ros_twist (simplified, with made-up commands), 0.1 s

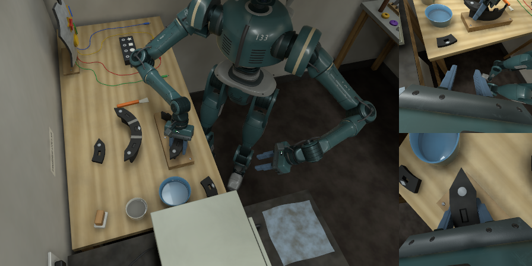R 476 -81 49, 34 14 -93, 24 -97 -6, 44. L 409 241 126, 18 -69 -70, -97 -24 -1, 40. Base. Camera 1061 258 1139, -53 -23 -82, -47 88 6

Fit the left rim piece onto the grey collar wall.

right_twist: {linear: {x: -0.001, y: -0.002, z: 0.030}, angular: {x: 0.00, y: 0.00, z: 0.00}}
right_gripper: {position: 0.033}
left_twist: {linear: {x: 0.000, y: 0.000, z: 0.000}, angular: {x: 0.00, y: 0.00, z: 0.00}}
left_gripper: {position: 0.040}
cmd_vel: {linear: {x: 0.000, y: 0.000}, angular: {z: 0.00}}
